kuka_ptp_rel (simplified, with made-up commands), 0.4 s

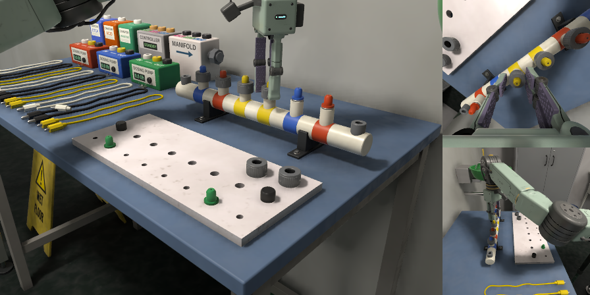R joints -24 102 78 78 81 104 158, 779 -163 897, 0 0 -100, 58 82 0, 36. Torso joints 550. Base. Camera 252 -593 1099, 62 66 -43, 72 -69 -2

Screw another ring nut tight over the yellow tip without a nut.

PTP_REL {A1 0.01, A2 0.07, A3 0.06, A4 -0.03, A5 -0.11, A6 -0.03, A7 -1.85}
